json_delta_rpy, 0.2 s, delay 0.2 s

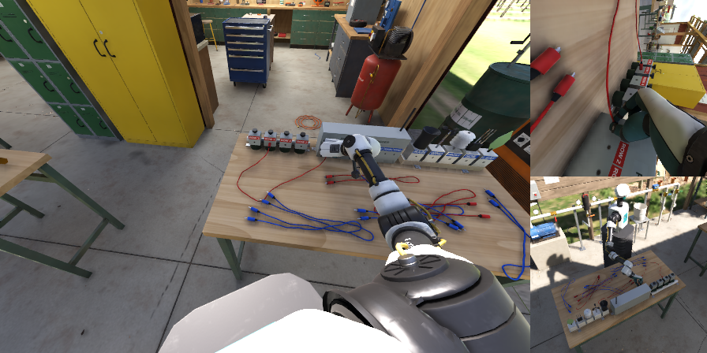R 565 -543 65, 62 -41 -66, 49 87 -8, 0, tips 17 36 125, 16 53 126, 6 45 63, -10 41 57, -22 42 52. Base. Head -22 48. Camera 65 -30 635, 61 -25 -75, -37 -93 0

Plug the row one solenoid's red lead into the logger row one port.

{"arm": {"position": {"x": 0.7, "y": -0.2, "z": 0.2}}}
